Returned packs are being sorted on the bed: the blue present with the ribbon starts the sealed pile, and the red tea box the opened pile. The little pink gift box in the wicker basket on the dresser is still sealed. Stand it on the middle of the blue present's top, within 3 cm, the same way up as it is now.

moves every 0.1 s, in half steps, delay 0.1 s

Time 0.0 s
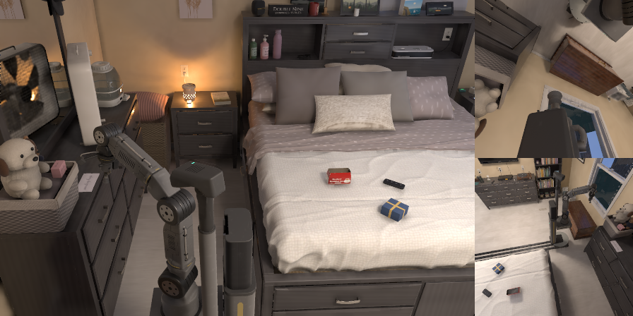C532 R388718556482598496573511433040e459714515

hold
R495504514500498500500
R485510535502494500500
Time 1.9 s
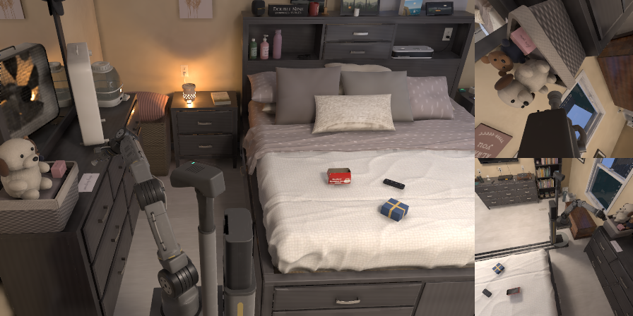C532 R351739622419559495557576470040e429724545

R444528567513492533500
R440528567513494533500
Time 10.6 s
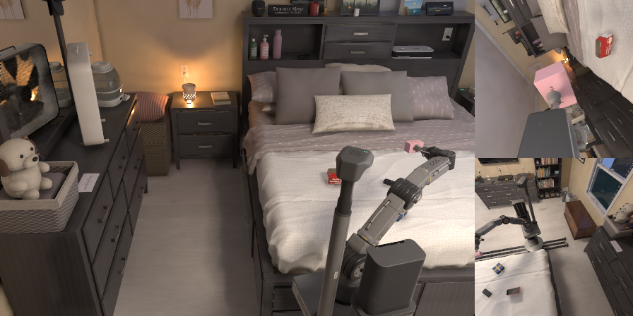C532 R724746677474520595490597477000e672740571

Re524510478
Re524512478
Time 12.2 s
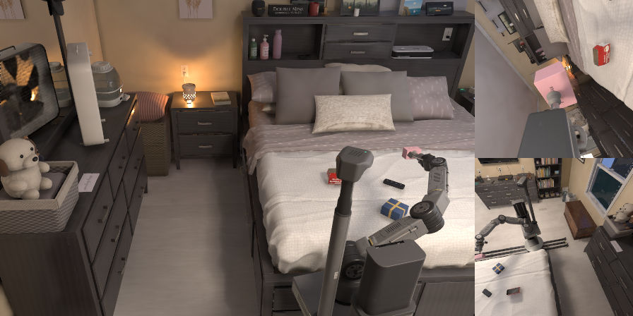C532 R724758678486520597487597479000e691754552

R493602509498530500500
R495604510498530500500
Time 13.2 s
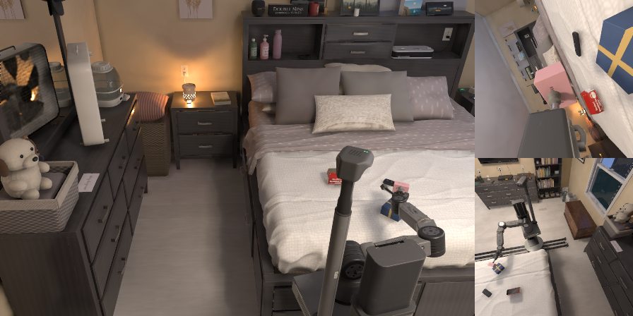C532 R721815683541515590480598493000e702787554

R498566502506520495500
R500550502504514496500
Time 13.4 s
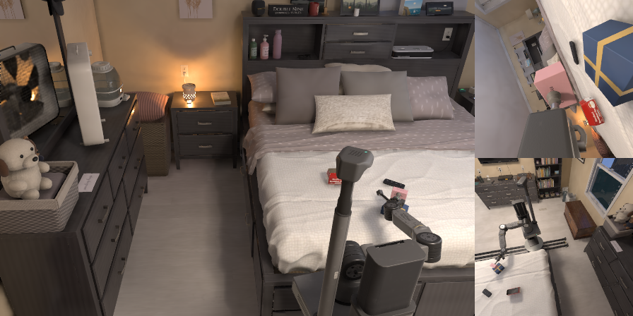C532 R721824683550511586481598498000e703797557

R500532502502510498500
hold
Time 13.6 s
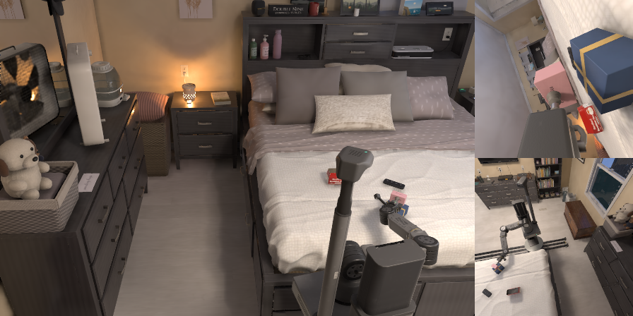C532 R721830684555508583483599501000e702802559

hold
hold
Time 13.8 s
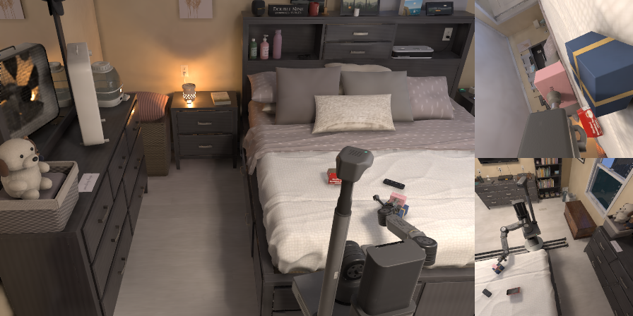C532 R721832684557508582483599502000e702803560

R500512502
R500526502500498502500
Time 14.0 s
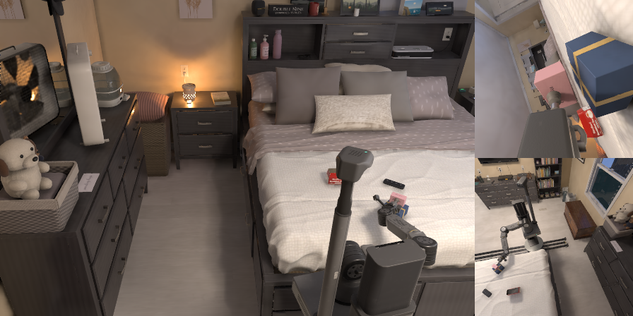C532 R721831684557508582483599502000e702803560

R500528502
R500524500
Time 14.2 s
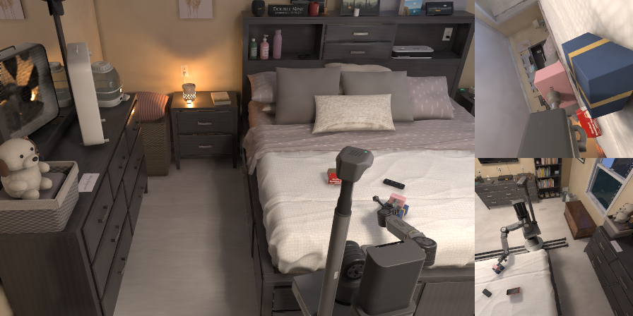C532 R720834684556508582483598502000e701805560

R498518500
R498514500
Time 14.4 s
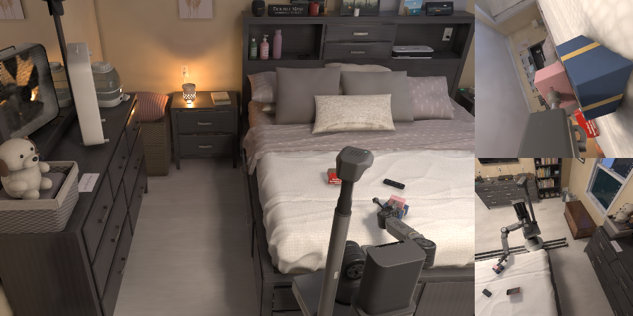C532 R721836684556508582483598502000e701807560

hold
R500512502
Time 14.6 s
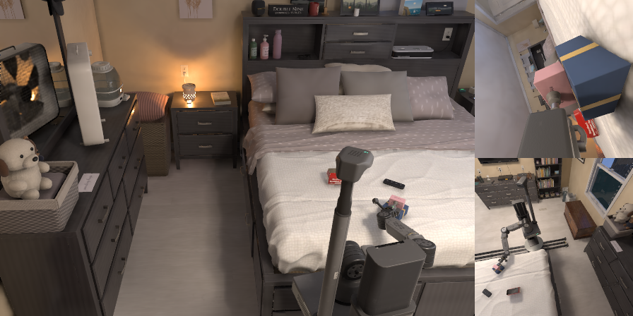C532 R720837684556508582483598502000e701807560

hold
hold
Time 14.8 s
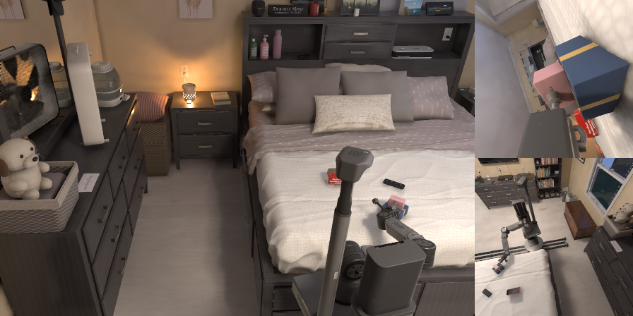C532 R720837684556508582483598502000e701807560

R502510502498500502530
hold
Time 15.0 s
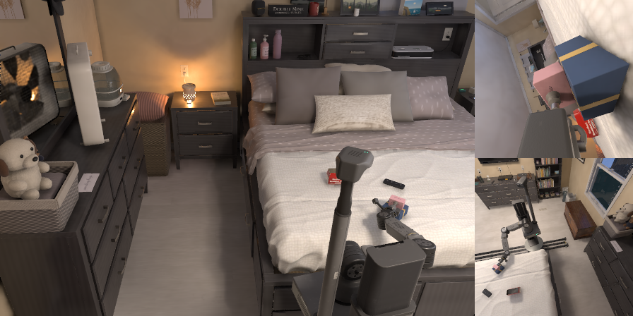C532 R720837684556508582483598502000e701807560

hold
hold
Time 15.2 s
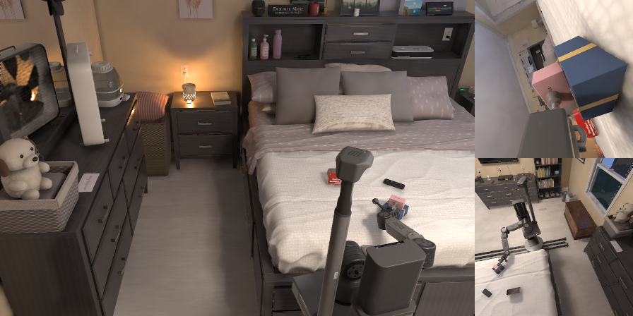C532 R720838684556509582482598501040e701807560

hold
R500500500
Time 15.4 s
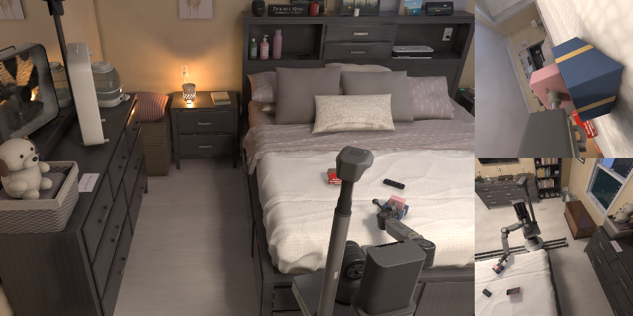C532 R720838684556509582482598501040e701807561

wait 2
R498498498
R495496492
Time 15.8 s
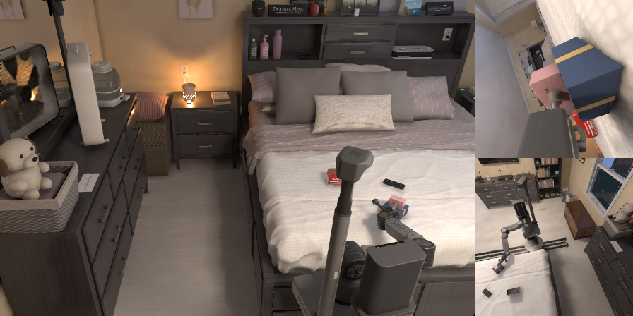C532 R720838684556509582482598501040e701807561

R488490481
R478480470e506494472
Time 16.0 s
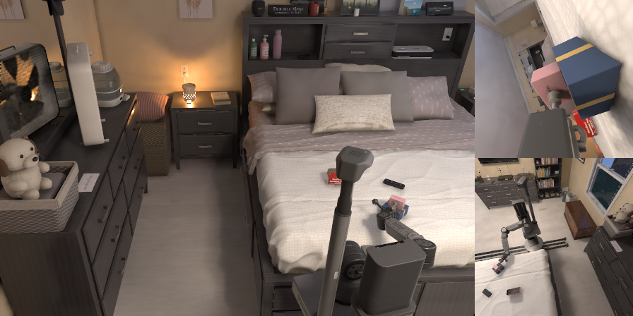C532 R720838683556509582482598501040e701807560

R471460459e509480463
R466438451
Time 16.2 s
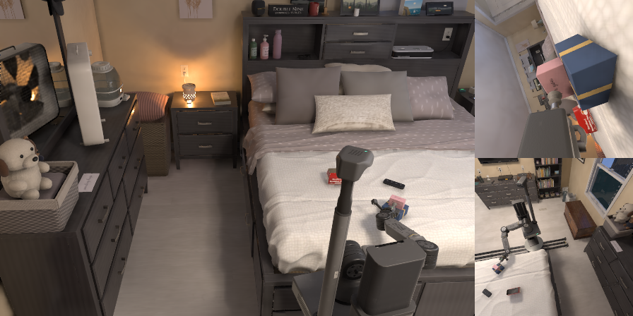C532 R718836680556509582482598501040e702806557

R468430455
R477434466
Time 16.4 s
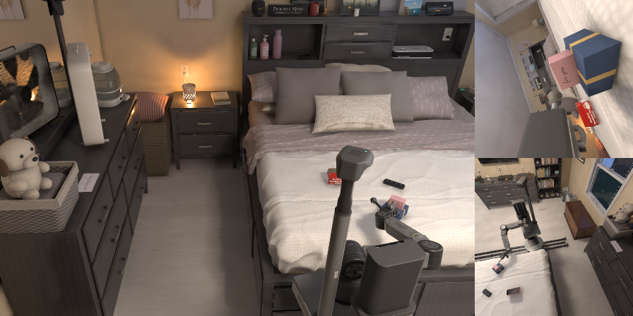C532 R713827673556509582482598501040e703801552

R488454481
R495480494
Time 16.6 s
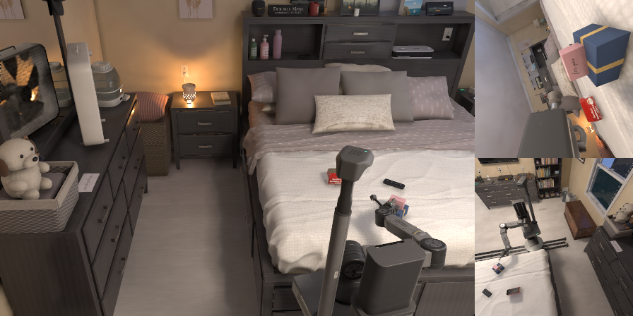C532 R711821670556509582482598501040e704796548

hold
R500500500
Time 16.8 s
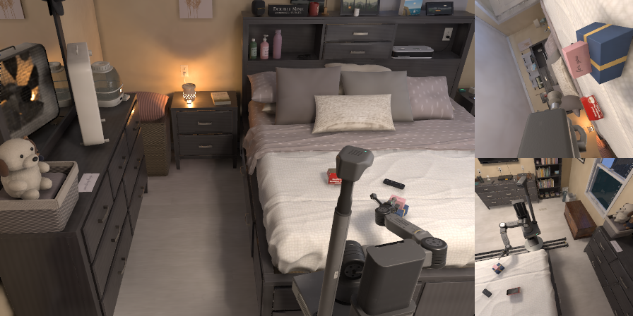C532 R711820670556509582482598501040e704794547

hold
R500500500
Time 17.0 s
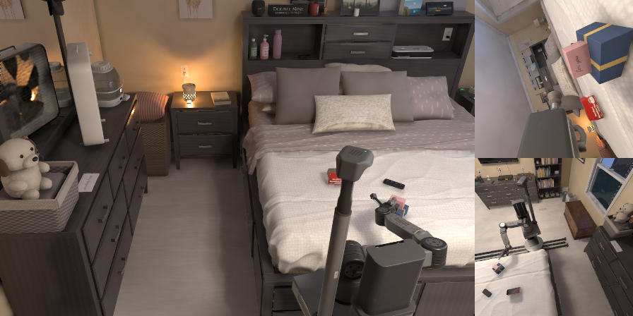C532 R711820670556509582482598501040e704794547

hold
hold
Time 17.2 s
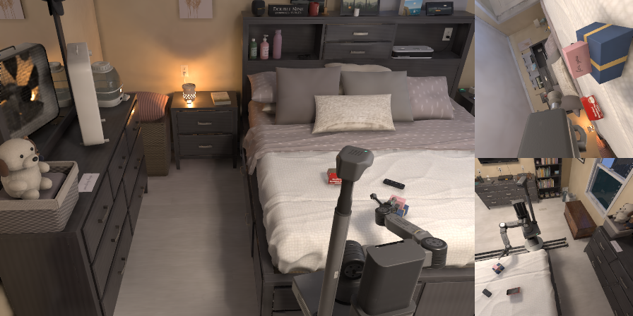C532 R711820670556509582482598501040e704794547

hold
hold
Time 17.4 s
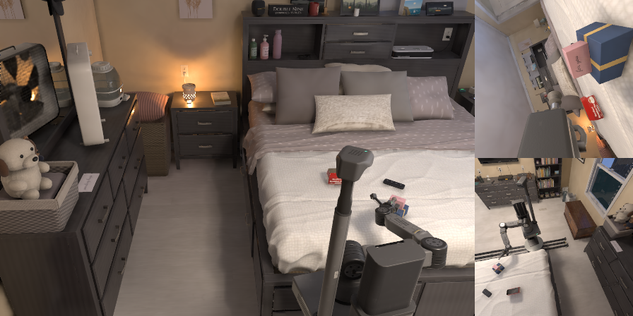C532 R711820670556509582482598501040e704794547

done
